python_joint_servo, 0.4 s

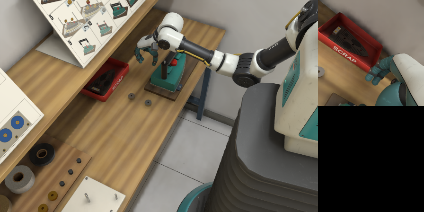R joints 17 15 91 9 -75 10, 526 -338 145, -5 2 -100, 98 -18 -5, 42, tips 15 18 124, 24 75 126, 7 76 126, -10 40 66, -21 39 59. Torso joints 457. Base. Camera 231 534 1035, 16 -59 -79, -96 -28 1
arm.servo_j([0.300, 0.262, 1.593, 0.162, -1.305, 0.183])
arm.gripper.move(0.042)
arm.move_thumb(0.015, 0.018, 0.124)
arm.move_index(0.024, 0.075, 0.126)
arm.move_middle(0.007, 0.076, 0.126)
arm.move_ring(-0.010, 0.040, 0.066)
arm.move_little(-0.021, 0.039, 0.059)
torso.move(0.457)
base.move(0.000, 0.000, 0.000)

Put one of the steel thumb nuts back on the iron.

arm.servo_j([0.356, 0.049, 1.293, -0.068, -1.027, 0.192])
arm.move_middle(0.006, 0.077, 0.125)
arm.move_little(-0.021, 0.039, 0.060)
